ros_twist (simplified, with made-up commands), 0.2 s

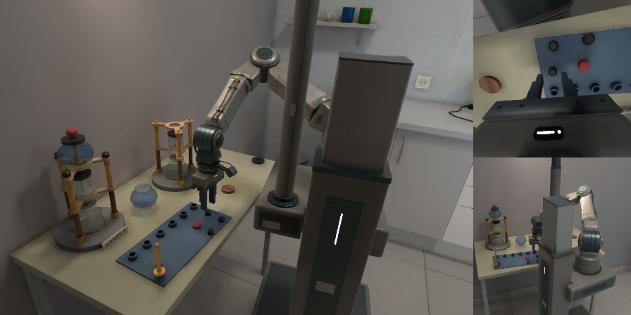R -62 384 50, 0 0 -100, -97 22 0, 36. Base. Camera -848 70 622, 86 25 -44, 30 -95 4

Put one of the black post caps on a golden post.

twist: {linear: {x: -0.004, y: -0.001, z: -0.061}, angular: {x: 0.00, y: 0.00, z: 0.00}}
gripper: {position: 0.036}
cmd_vel: {linear: {x: 0.000, y: 0.000}, angular: {z: 0.00}}
